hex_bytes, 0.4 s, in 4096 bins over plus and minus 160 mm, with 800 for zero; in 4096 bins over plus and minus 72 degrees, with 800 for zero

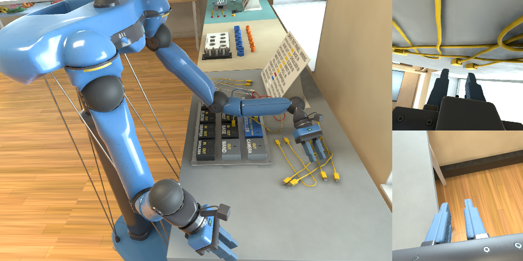R 25 639 359, 59 80 -13, -12 -7 -99, 25. L 394 756 781, 22 59 -78, 96 0 27, 30. Base. Camera 807, -6 60 80, 100 9 0

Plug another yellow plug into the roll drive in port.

800800800800800800BCA7AA7F295180C7F9815AE3800800800
